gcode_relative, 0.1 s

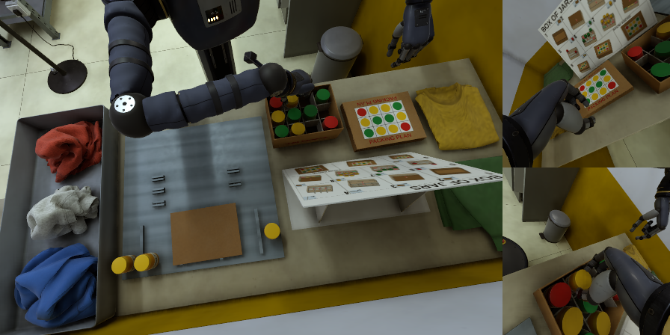R 402 88 90, 0 3 -100, -22 97 3, 24, tips 14 19 124, 15 71 125, 6 45 63, -10 43 56, -22 41 51. L 473 378 152, 0 0 -100, -95 33 0, 13, tips 15 -27 124, 15 -66 125, 7 -44 74, -10 -40 66, -22 -39 59. Base. Camera 729 -193 733, -27 8 -96, 47 88 -6

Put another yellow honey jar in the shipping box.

T1 G91 G1 X0.2 Y-0.1 Z-5.3 A0.0 B0.0 C0.0 S8.4
